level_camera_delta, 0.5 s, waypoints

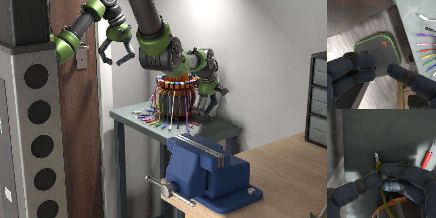R 145 657 1877, -11 99 1, -61 -6 -79, 0, tips 0 -7 129, 12 8 132, -12 6 131. L -179 463 1876, -19 98 -4, 97 19 13, 13, tips 0 16 130, 12 -14 131, -12 -14 131. Base. Camera 672, 0 32 95, 100 1 0

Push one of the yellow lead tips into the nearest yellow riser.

R511478494510494480500t500507496i500493496m500495497 L500500500500500500501t500500500i500500500m500500500 B500500500
